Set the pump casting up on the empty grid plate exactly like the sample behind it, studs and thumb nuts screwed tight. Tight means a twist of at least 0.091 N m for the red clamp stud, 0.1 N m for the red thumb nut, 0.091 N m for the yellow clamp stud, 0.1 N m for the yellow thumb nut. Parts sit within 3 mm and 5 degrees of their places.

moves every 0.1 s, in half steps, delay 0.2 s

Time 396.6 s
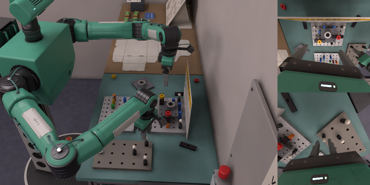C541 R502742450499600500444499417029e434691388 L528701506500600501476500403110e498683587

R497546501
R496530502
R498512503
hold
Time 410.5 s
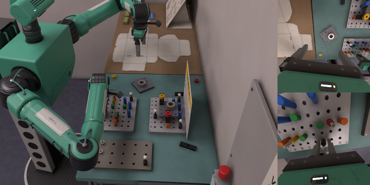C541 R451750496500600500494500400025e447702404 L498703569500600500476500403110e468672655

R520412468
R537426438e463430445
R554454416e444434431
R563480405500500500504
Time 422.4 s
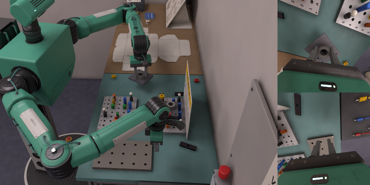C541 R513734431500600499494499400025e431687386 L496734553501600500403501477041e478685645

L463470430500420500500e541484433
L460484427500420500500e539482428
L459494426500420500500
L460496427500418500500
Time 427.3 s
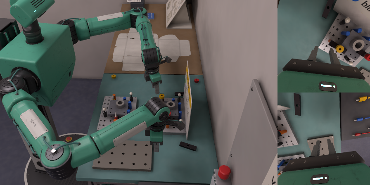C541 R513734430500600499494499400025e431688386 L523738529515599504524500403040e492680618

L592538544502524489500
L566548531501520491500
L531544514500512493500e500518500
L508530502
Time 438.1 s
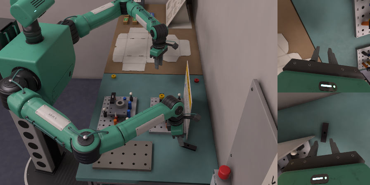C541 R542754453523597497489499401040e450698406 L522732569501600501445501417029e473676650

R497514501
hold
hold
R498498499501500498460
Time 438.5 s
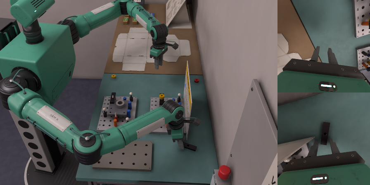C541 R543759453523597497489499401040e450700407 L522732569500600501445501417029e473676650

hold
hold
hold
hold
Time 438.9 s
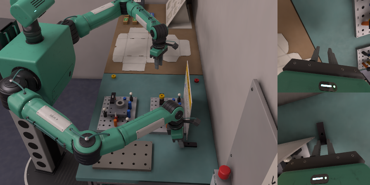C541 R543758453524597497489500401021e449700407 L522732569500600501445501417029e473676650

hold
R492484498500502500500
R486470496500506500500
R463456492500520500500
R435450488500534500500
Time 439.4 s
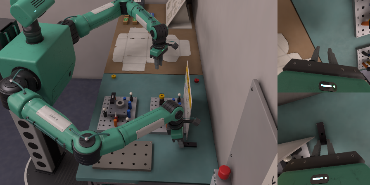C541 R542757453524597497488500401021e449698406 L522732569500600501445501417029e473676650

R408450489500546500500
R391454499500554500500
R387462525500558500500
R390470550499560502500
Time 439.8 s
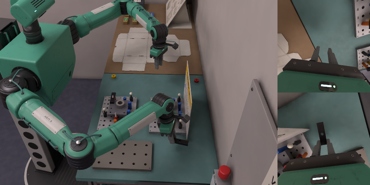C541 R526746451523597490460500408021e441694396 L522732569500600501445501417029e473676650

R396476568501560503500
R401480578502560501500e526488527
R402482583500558500500e535452535
R402482583499558502500e540422543 Le502496497
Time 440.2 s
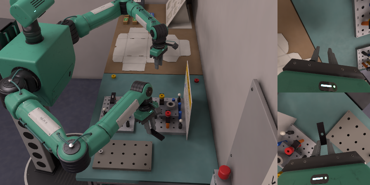C541 R503740463516597481424500435021e443692397 L522732569500600501445501417029e473675650

R402482583501560503500e540418550
R404482584502558501500e537424558 Le504510498
R410484579500554500500e535438559
R419494568499548502500e532476552
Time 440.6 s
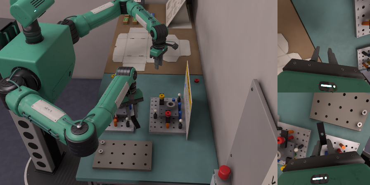C541 R482736481506597476403500475021e451675408 L522732569500600501445501417029e473675650

R443502547502532501500e523500540
R465512528502516501500
R482510510500508500500
R493502503
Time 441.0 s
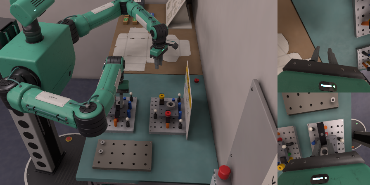C541 R467736494499597476400500504021e456673416 L522732570500600501445501417029e473676650

R497498501500500500500
hold
hold
R498500499
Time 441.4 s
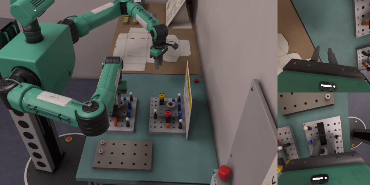C541 R466737495498597475400500506021e456673417 L522732569500600501445501417029e473676650

R499504497
R499506497
R497508498
R496510500
R498510499
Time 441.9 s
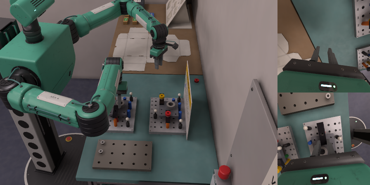C541 R466738495498597475400500506021e456674417 L522732569500600501445501417029e473676650

R498508499
R498508499
R497508498
R497508498
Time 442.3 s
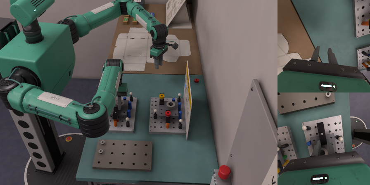C541 R466741495498597475400500506021e457675417 L522732569500600501445501417029e473676650

R498508499
R498506499
hold
hold
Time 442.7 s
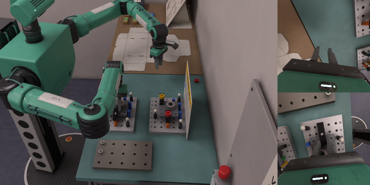C541 R466743495498597475400500506021e457677417 L522732569500600501445501417029e473676650

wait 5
R498500496500502500510
R498500496500502500508
R497498498500500500500
R497498501
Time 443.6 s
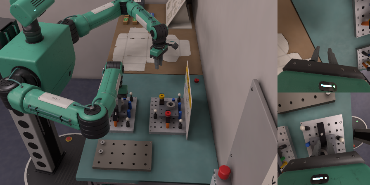C541 R466744495498597475400500507031e457677417 L522732570500600501445501417029e473676650

R497494501
R498478499
R494466487
R481468454507500500500
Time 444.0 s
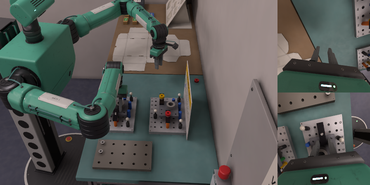C541 R466743495498597475400500507029e457676417 L522732569500600501445501417029e473676650

R471478421513500498500
R465494399515500498500 L496496495500500500500
R462504393517500499500e393514383
R461512392516498500500e376518385
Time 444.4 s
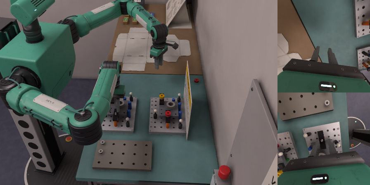C541 R462737483499598482400500507029e443675398 L522732569500600500445501417029e473676650

R463520400516498500500e371526400
R469538416514500499500
R477548437513502498500
R486544466507500500500
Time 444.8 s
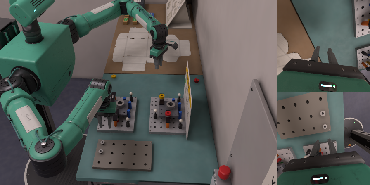C541 R455741460499600495400500506029e416681375 L521732569500600500445500417029e473675650

R496532488
R498516499500500500500
hold
hold
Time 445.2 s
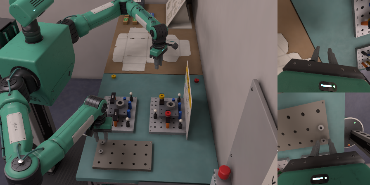C541 R452750453499600499400499506029e408685372 L522732569500600500445501417029e473675650

hold
hold
hold
R501498503
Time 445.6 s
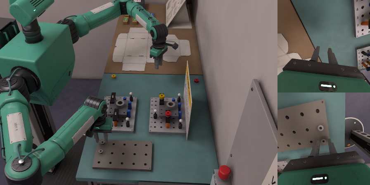C541 R452750453500600500400500506029e408685372 L521732569500600500445501417029e473675650

hold
hold
R497508501
R497518501
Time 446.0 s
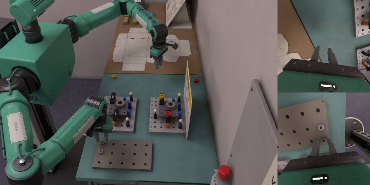C541 R453750453500600499400500506029e409685372 L522732569500600500445500417029e473675650

R498514499
R498506499
hold
hold
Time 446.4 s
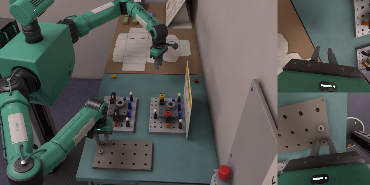C541 R453753453500600500400500506029e409686372 L522732569500600500445500417029e473675650

R497498501500500500471
hold
hold
hold
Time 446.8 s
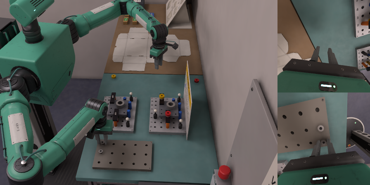C541 R452753453499600500400499506018e409686372 L522732569500600500445500417029e473675650

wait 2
R499482502
R499466509
R503458534
R507454565e568476534 Le502498497
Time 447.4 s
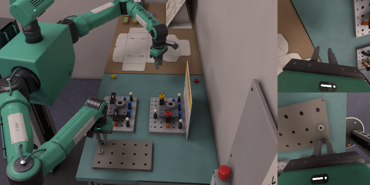C541 R453749454500600500400500506018e410685372 L522732569500600500445501417029e473675650

R510460595e599476556
R512470615e615482577 Le504506498
R514478623e616484590
R514482623
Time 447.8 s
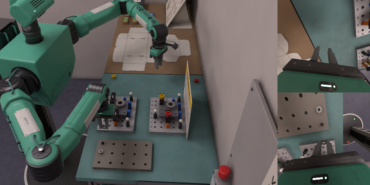C541 R455741473499600499400500506018e430680385 L522732569500600500445501417029e473675650

R512480622
R512482619
R511486612
R510492600
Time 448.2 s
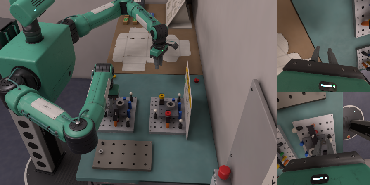C541 R458737501499600499400499506018e452678409 L522732569500600500445500417029e473676650

R507504570
R505512538
R501508514
hold
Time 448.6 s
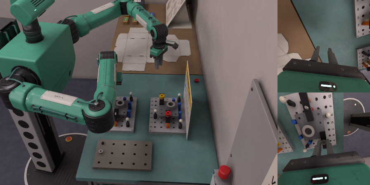C541 R460738518499600499400499506018e461678425 L522732570500600500445500417029e473676650

hold
hold
hold
hold
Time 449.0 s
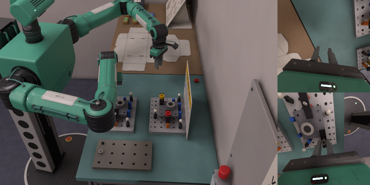C541 R460738518500600500400500506018e461679426 L522732569500600500445500417029e473676650

R498498496
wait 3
R497500498
R497504498
R498508499
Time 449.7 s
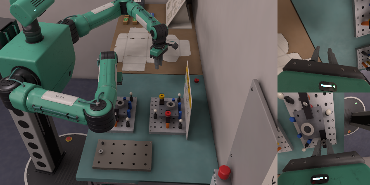C541 R460738518500600500400500506018e461679425 L522732569500600500445500417029e473676650

R498508499
R498510499
R497510498
R497510498
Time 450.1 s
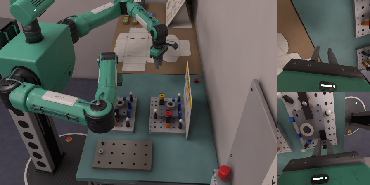C541 R460740518500600500400500506018e461680425 L522732569500600500445500417029e473676650

R498508499
hold
hold
R497500498500500500510
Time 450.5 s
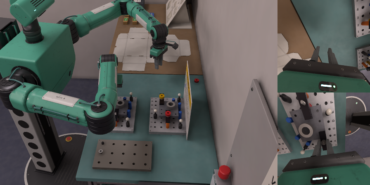C541 R460742518500600500400500506018e461681425 L522732569500600500445500417029e473676650

R497500498500500500508
hold
hold
R498496499
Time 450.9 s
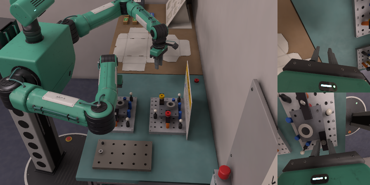C541 R460742518499600500400500506026e461681425 L522732569500600500445500417029e473676650

R498484496
R496470491
R492472460e481482458
R488484420e461488422
R486496393e442496399
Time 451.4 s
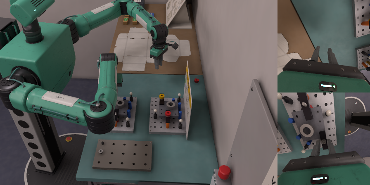C541 R460738516500600500400500506026e459678421 L522732570500600500445500417029e473675650

R483504382500500500503 L498498496
R484508380
R484510380
R483510377
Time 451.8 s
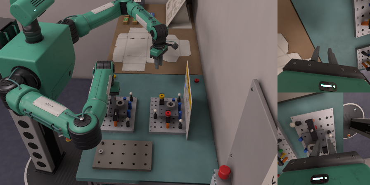C541 R457738492500600500400500506029e443679397 L522732569500600500445500417029e473676650

R483510377e385506409
R484512380e380502420
R486512381500500500500
R487520391
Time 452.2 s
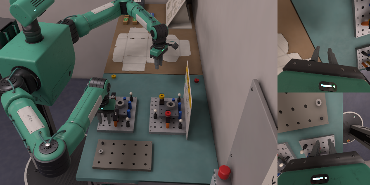C541 R454741465500600500400500506029e418680376 L522732569500600500445500417029e473676650

R488530408
R492534439
R495532469
R499520490
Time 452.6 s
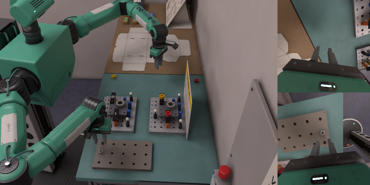C541 R452746443500600501400500506029e396684367 L521732569500600500445501417029e473676650

R498506499
hold
hold
hold
